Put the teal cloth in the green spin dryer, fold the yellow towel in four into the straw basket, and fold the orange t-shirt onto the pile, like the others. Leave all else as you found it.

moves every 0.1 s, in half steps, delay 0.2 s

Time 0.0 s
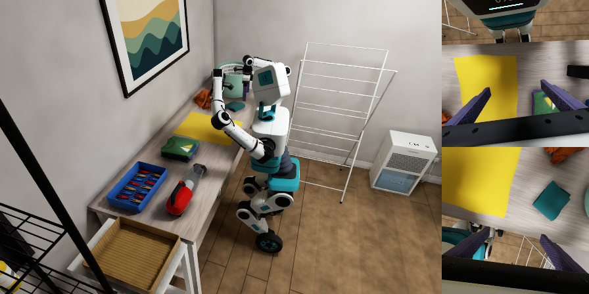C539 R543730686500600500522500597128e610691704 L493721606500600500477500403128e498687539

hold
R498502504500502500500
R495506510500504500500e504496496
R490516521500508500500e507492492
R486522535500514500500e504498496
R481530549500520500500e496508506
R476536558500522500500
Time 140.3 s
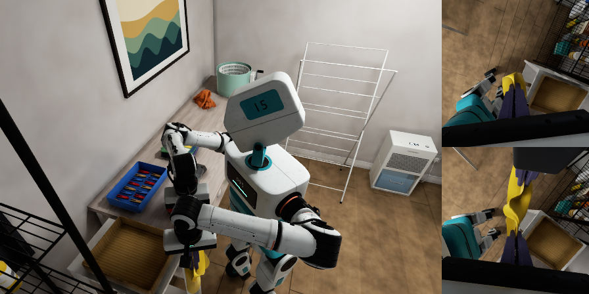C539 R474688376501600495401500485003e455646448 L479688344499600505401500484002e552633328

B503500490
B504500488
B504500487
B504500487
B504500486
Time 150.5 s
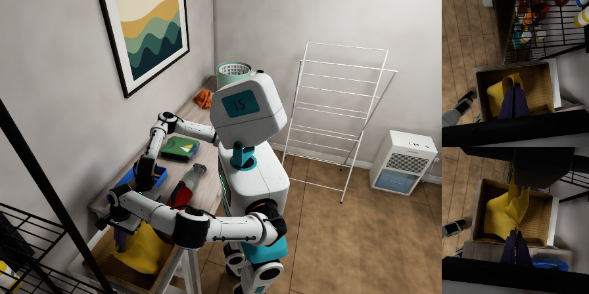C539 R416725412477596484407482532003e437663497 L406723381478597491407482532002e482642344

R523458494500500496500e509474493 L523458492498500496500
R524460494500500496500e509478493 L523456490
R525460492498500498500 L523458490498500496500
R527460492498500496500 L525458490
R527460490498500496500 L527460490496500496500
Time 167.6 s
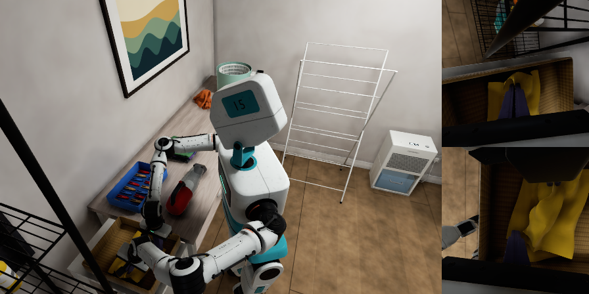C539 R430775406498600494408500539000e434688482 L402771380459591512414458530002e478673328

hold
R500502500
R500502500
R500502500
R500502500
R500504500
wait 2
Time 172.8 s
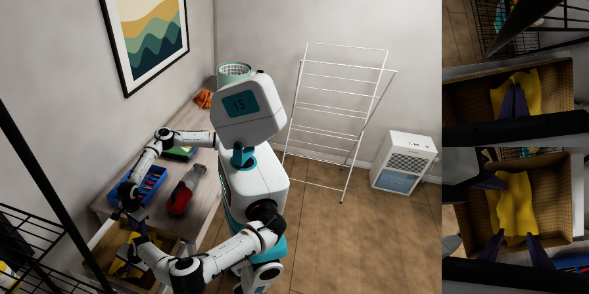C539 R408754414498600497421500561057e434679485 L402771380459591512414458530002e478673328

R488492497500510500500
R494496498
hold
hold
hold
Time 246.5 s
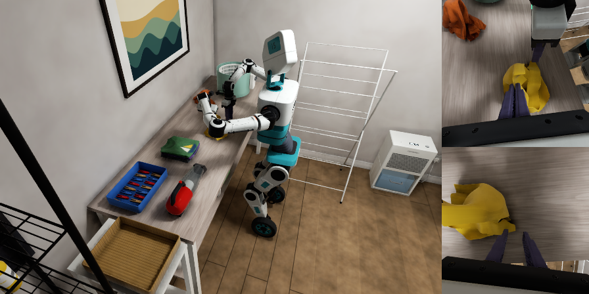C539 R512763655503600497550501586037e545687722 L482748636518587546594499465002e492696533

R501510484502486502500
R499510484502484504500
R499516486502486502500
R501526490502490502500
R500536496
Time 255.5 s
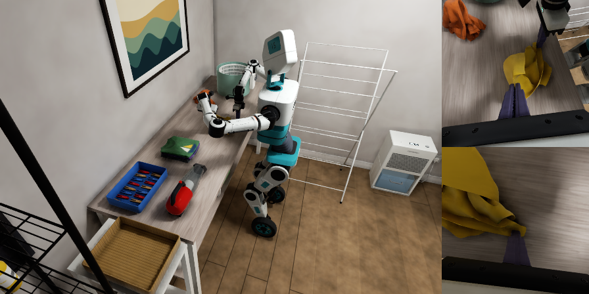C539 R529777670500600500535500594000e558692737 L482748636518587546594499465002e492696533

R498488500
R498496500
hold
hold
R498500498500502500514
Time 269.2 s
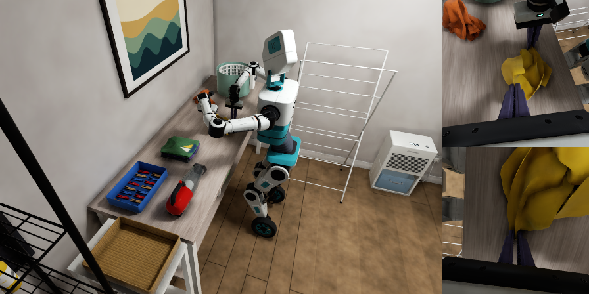C539 R521777674500600500405500531007e559697738 L482748635518587546594499465002e492696533

R500458500 L501478490
R500454502494500502500 L503476486
R498456502488502503500 L505480480
R498462504484502505500 L510484477
R496464502481502507500 L510486473
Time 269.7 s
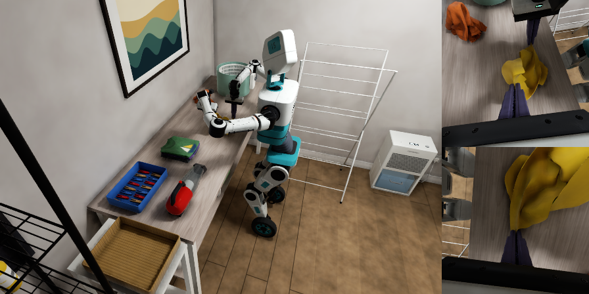C539 R521767675498600495405500532002e563693740 L483743632518587546594500465002e494694530

R496464502479502507500 L510488471e514494477
R496464504479502507500 L510490473e516492473
R496464504479502507500 L510490473
R496466502479500507500 L510490473
R496466502479500507500 L510488473
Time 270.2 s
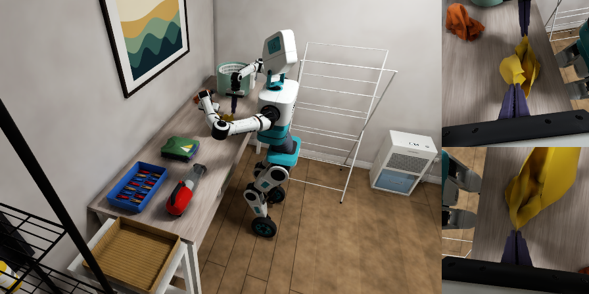C539 R520756676491596475406500533002e575694747 L486739624518587547594500465002e498693523

R494464504479502507500 L510488473
R496464504479502507500 L512488471
R496464504479502507500 L512488473
R500458504482502505500e535494508 L512482475502500498500
R504454502484502505500e532494506 L514474477504500498500
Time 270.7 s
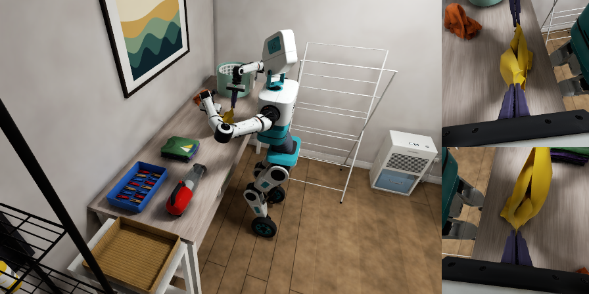C539 R518746676485589457406500535002e586697751 L489736617518587547594500465002e502693517

R508448501486500505500e530498506 L515464479506500498500
R514444501488500503500e528498506 L515456483508500497500
R516440503490500503500e526492504 L517452485508502495500
R516440501490500503500e526492504 L519450485510502495500
R516440501490500503500e524496504 L519448487510500497500
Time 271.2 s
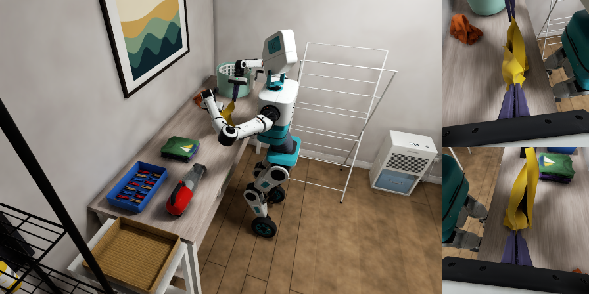C539 R521732677481583448406500535002e594695753 L492726612520583552594499465002e507693511

R518438501490500503500e520494501 L519448487510500497500
R518438503488500503500e522494502 L517446487510500495500
R516438503488500503500e520494501 L517446485510500495500
R516438501490498503500e518492501 L517448485510500495500
R518440501490498503500 L517448485510502497500
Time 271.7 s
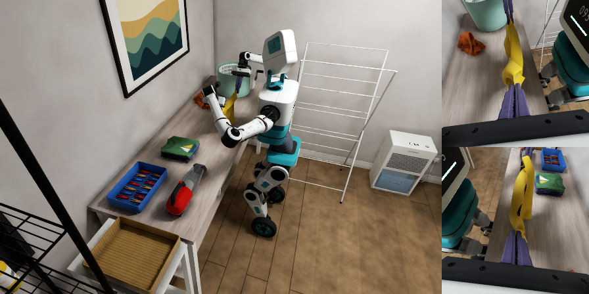C539 R526715677478577440406501535002e600693753 L497712608523577560594499465002e512692506

R518438501490500503500 L517448485510502497500
R518438503490500503500 L517448485510500497500
R516444503490500503500 L517452487508500497500
R514450503490500503500 L515458489508500497500
R510462503492500503500 L511470491506500496500
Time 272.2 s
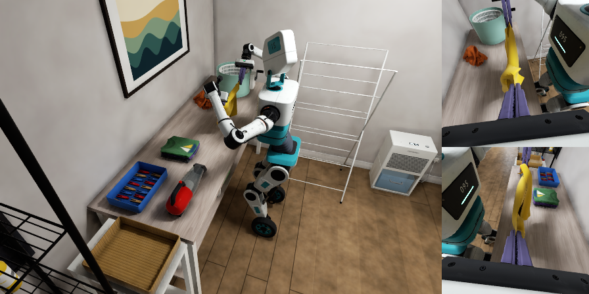C539 R531698678475569432406501535002e603691753 L503696604526569568594500465002e515692504

R506478500 L505482492
R502490500 L500492496
hold
hold
L500502498500500500500
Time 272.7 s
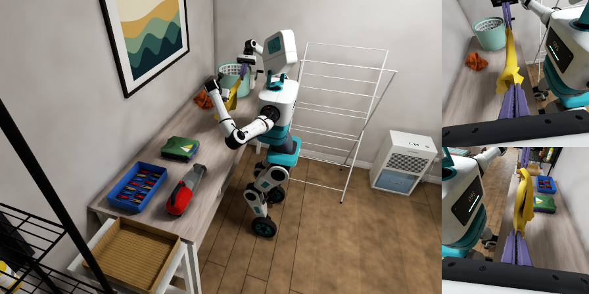C539 R532693678475567431406500535002e604691753 L504693603526567569594499465002e516691503

hold
L498502500
L498502500
hold
hold
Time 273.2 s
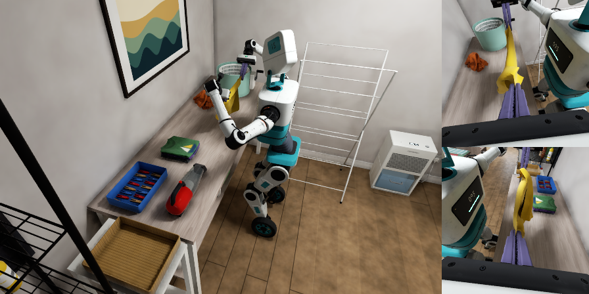C539 R532693678475567431406500535002e604691753 L504693603527566570594499465002e516692503

hold
hold
hold
hold
hold
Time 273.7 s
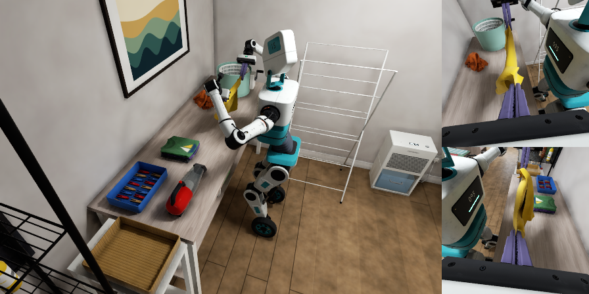C539 R532693678475567431406500535002e604691753 L504693603527566570594499465002e516692503

hold
hold
hold
hold
hold
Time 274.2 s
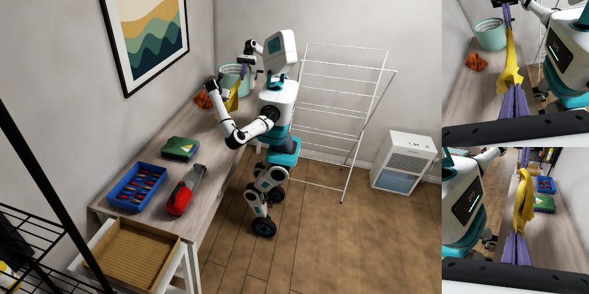C539 R532693678475567431406500535002e604691753 L504693603527566570594499465002e516692503

hold
hold
hold
hold
hold
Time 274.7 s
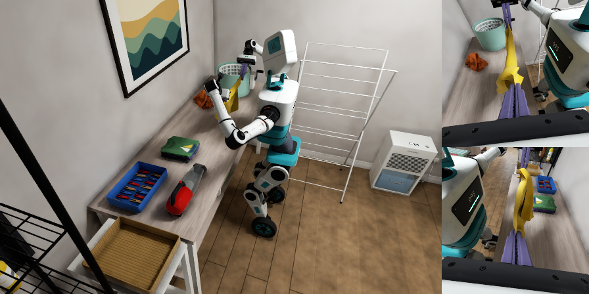C539 R532693678475567431406500535002e604691753 L504693603527566570594499465002e516692503

hold
hold
hold
hold
hold
hold
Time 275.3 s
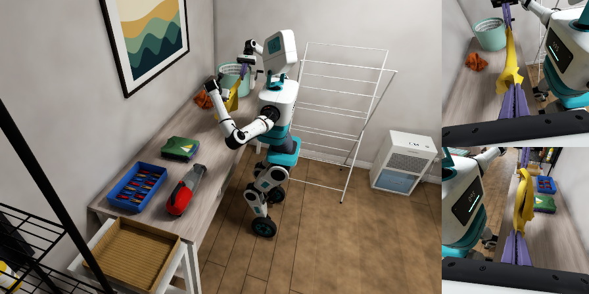C539 R532693678475567431406500535002e604691753 L504693603527566570594499465002e516692503

hold
hold
hold
hold
hold
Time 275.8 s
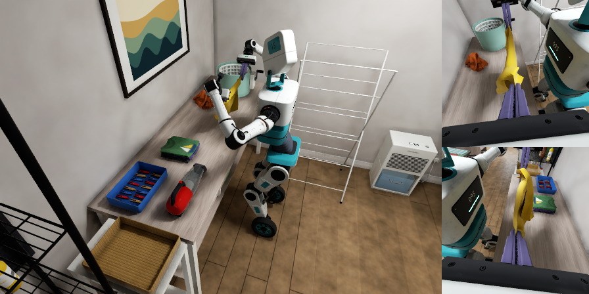C539 R532693678475567431406500535002e604691753 L504693603527566570594499465002e516692503

hold
L498502500496494494500
L498502500493486485500
L498502498489480479500
R498500502 L498502498490478477500
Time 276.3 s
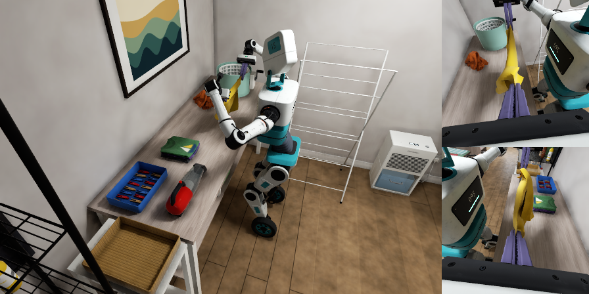C539 R532693678475567431406500535002e604691753 L504693603527566570595492471002e516691503

L498502500490476475500
L498502500490476475500
R500500502 L500502500490476475500
L500502500490476475500e506492496
L500500500490476475500
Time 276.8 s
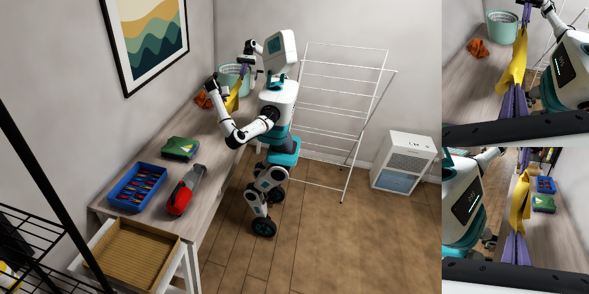C539 R532693678475567431406500535002e604691753 L504693603527567570595470492002e516691503

L500500498490476475500
L500502500490476475500
R498500500498500500500 L500500500490476475500
L500500500490478475500
L500500500492478475500
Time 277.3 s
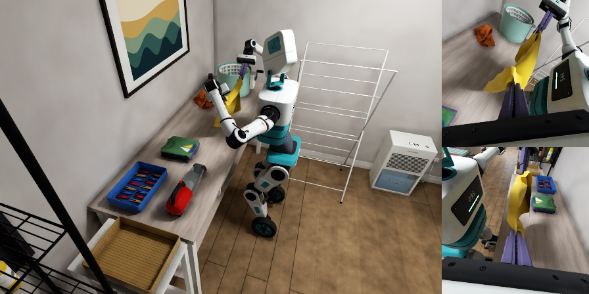C539 R532693678475567430406501535002e604691753 L504693603527567569584449517002e517690502

L500500500492476475500
L500500498490476475500
R500498502 L500500500490476477500
L500500500490476477500
L500500500492476475500
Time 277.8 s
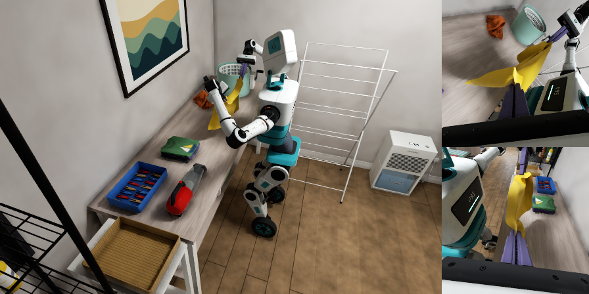C539 R531693678475567430406501535002e604691753 L504693603527567569564434539002e517689502

L500500500492476475500
L500500500492476475500
L500500500490476475500
L498500500490476475500
L498500500492476475500
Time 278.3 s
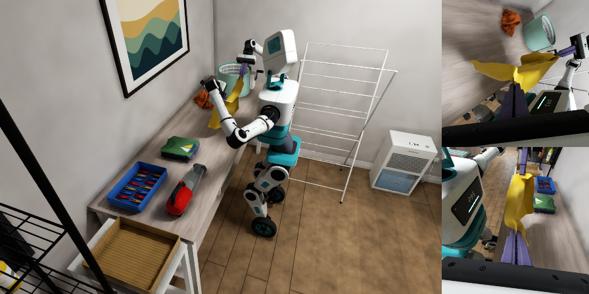C539 R531693678475567430406501535002e604691753 L504693603526567569537427557002e517689502

R500500502 L500500498492478475500
L500500498492478475500
R500500502 L498500498490476475500
R502500502 L498500498490476475500
R502500504 L500500498492476475500
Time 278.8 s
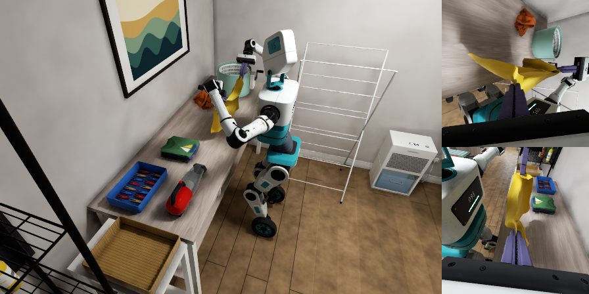C539 R531693679475567430406501535002e604691753 L503693603527567569505427568002e518689502

L500498498492476475500
R500500502 L498498498492476475500e506496496
R502500502 L498500498490476475500
L500500496490476475500
R502498502 L500500496492478475500
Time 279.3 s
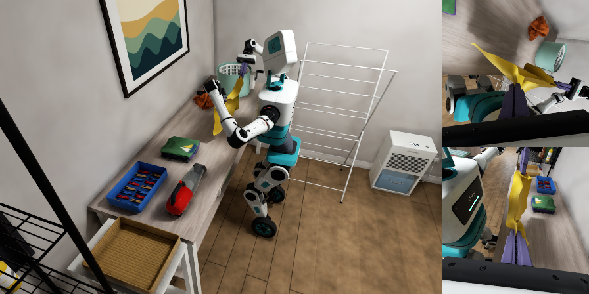C539 R532693679475567430406501535002e604691753 L503693602526567570472436572002e519688501

R500500504 L498500498492476475500
R500500504 L498500498492476475500
L500500498490476475500
R502500502 L500500498490476475500
L498500498492476475500
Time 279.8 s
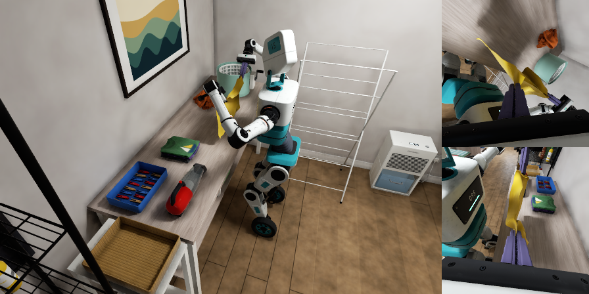C539 R532693680475567430406501535002e605691753 L503693601526567570443452567002e519688501

R500500502 L498500498492478475500
R500498502 L498500496492478475500
R502500504 L498500498490476475500
L500500498490476475500
R502500502 L500500498492478475500
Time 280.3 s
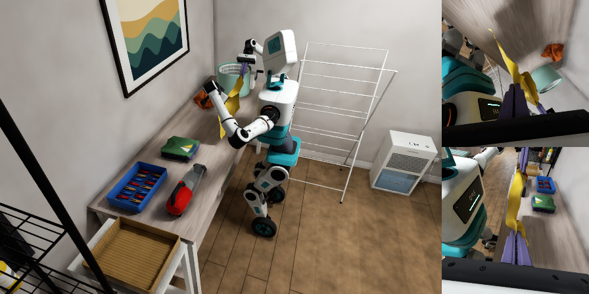C539 R532693681475567430406501535002e605692753 L502693601526566570420474555002e520688501

L498500498494480477500
R500498502 L498500498493482481500
hold
hold
hold
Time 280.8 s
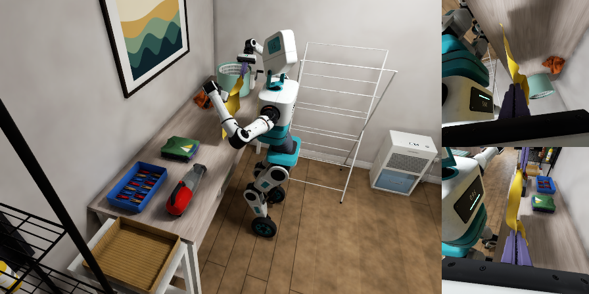C539 R532693681475567430406501535002e605692753 L502693600526566570409492542002e520688500

hold
hold
R502500500
hold
hold
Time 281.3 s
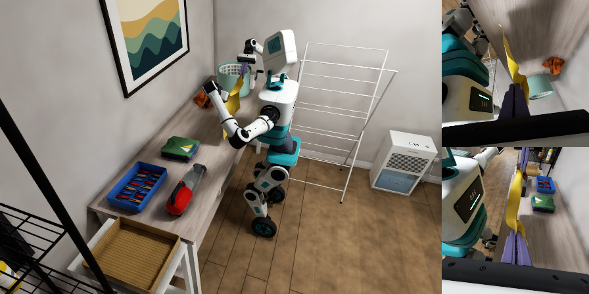C539 R533693681475567430406501535002e605692753 L502693600526566570410492542002e520688500

hold
hold
hold
hold
hold
